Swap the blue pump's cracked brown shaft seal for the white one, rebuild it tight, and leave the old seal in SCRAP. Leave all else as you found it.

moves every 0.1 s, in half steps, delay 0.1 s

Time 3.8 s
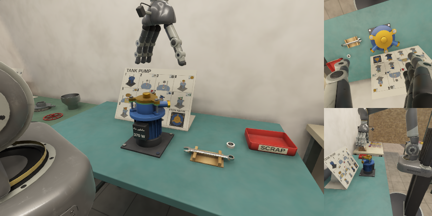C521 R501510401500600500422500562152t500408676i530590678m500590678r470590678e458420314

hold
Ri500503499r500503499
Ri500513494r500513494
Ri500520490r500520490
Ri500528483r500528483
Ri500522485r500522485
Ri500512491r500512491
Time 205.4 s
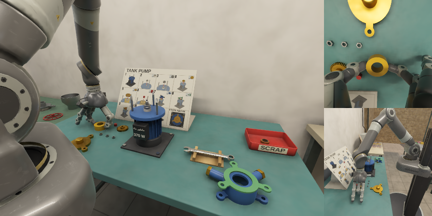C521 R423589424500600500407500537053t500459667i530614665m500535665r470611668e456448364

Ri500492505r500494504
Ri500492505
R500492500i500492505r500495503
R500480500i500492505
R504458498
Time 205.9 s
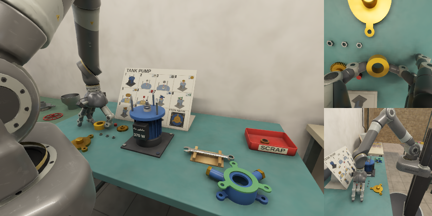C521 R423587424500600500407500537053t500460665i530602673m500536664r470604672e456447363

R509436494
R520418489m500492498r500498501
R533408484
R547408479
R558412472499500502500r500498501
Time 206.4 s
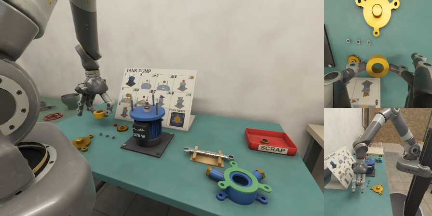C521 R429567422500600501407499536053t500460665i530598675m500536664r470602674e460435347

R567420467
R574428464
R580436463
R584442461499500502500
R588448459
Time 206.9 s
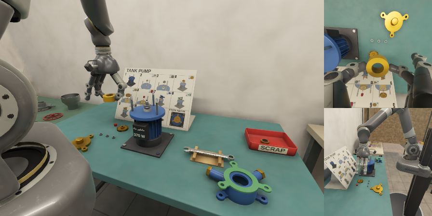C521 R449546412499600502407498536053t500460665i530598675m500536664r470600674e462424326

R590454455
R593462455
R595466454497500500500
R595476454
R591490457
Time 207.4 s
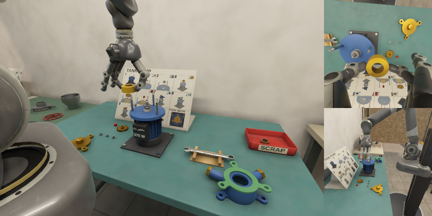C521 R472536401498600502407497536053t500460665i530598675m500536664r470600674e460420314

R572510467500502500500
R539528483
R515530493498500499500
hold
R500502500
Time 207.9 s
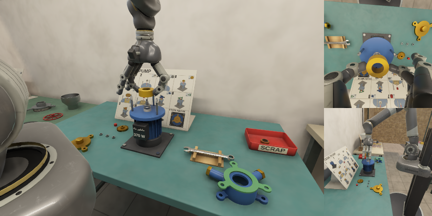C521 R487539394497600501407497536053t500460665i530598675m500536664r470600674e463420312

hold
R500500500
hold
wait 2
R498508499501500498500
R497516498500500497500
